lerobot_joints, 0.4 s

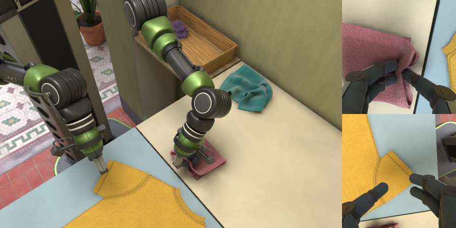R joints -7 -30 128 -23 -64 -144, 331 -228 113, 0 0 -100, -91 42 0, 33, tips 0 -26 145, 12 24 147, -12 24 146. L joints -26 21 64 36 -81 93, 515 -57 36, 2 6 -100, -32 -94 -7, 5, tips 0 12 145, 12 -10 146, -12 -9 146. Torso joints 746. Base. Camera 683 -412 776, -33 51 -79, 84 54 0
{"right_j1.pos": -7.2, "right_j2.pos": -30.4, "right_j3.pos": 128.2, "right_j4.pos": -22.6, "right_j5.pos": -64.0, "right_j6.pos": -144.1, "right_grip.pos": 26, "right_thumb_x.pos": 0.0, "right_thumb_y.pos": -25.5, "right_thumb_z.pos": 145.4, "right_index_x.pos": 11.5, "right_index_y.pos": 24.2, "right_index_z.pos": 146.6, "right_middle_x.pos": -11.5, "right_middle_y.pos": 24.3, "right_middle_z.pos": 146.5, "left_j1.pos": -26.4, "left_j2.pos": 20.7, "left_j3.pos": 64.0, "left_j4.pos": 36.3, "left_j5.pos": -81.1, "left_j6.pos": 93.1, "left_grip.pos": 4, "left_thumb_x.pos": 0.0, "left_thumb_y.pos": 12.2, "left_thumb_z.pos": 144.8, "left_index_x.pos": 11.5, "left_index_y.pos": -10.2, "left_index_z.pos": 146.0, "left_middle_x.pos": -11.5, "left_middle_y.pos": -9.3, "left_middle_z.pos": 145.9, "t1.pos": 745.6, "forward.pos": 0.0, "left.pos": 0.0, "turn_left.pos": 0.0}

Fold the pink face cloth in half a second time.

{"right_j1.pos": -7.2, "right_j2.pos": -30.4, "right_j3.pos": 128.2, "right_j4.pos": -22.6, "right_j5.pos": -64.0, "right_j6.pos": -144.1, "right_grip.pos": 26, "right_thumb_x.pos": 0.0, "right_thumb_y.pos": -25.1, "right_thumb_z.pos": 145.3, "right_index_x.pos": 11.5, "right_index_y.pos": 23.9, "right_index_z.pos": 146.5, "right_middle_x.pos": -11.5, "right_middle_y.pos": 24.0, "right_middle_z.pos": 146.4, "left_j1.pos": -26.3, "left_j2.pos": 20.7, "left_j3.pos": 63.7, "left_j4.pos": 37.9, "left_j5.pos": -80.8, "left_j6.pos": 92.5, "left_grip.pos": 20, "left_thumb_x.pos": 0.0, "left_thumb_y.pos": 21.9, "left_thumb_z.pos": 145.3, "left_index_x.pos": 11.5, "left_index_y.pos": -21.2, "left_index_z.pos": 146.3, "left_middle_x.pos": -11.5, "left_middle_y.pos": -20.7, "left_middle_z.pos": 146.1, "t1.pos": 745.6, "forward.pos": 0.0, "left.pos": -0.2, "turn_left.pos": 0.0}
